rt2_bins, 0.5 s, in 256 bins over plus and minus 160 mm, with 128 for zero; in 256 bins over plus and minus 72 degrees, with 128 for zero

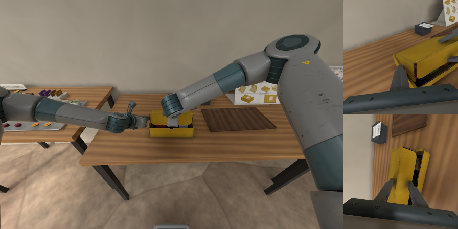R 634 -5 143, 66 -1 -75, -75 0 -66, 53. L 676 143 98, 76 -32 -56, -38 -92 1, 0. Base. Head 0 39. Camera 138 1 566, 77 0 -63, 0 -100 0

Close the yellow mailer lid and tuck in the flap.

0 123 128 121 128 137 128 159 128 128 128 128 128 128 248 128 128 128 128 128
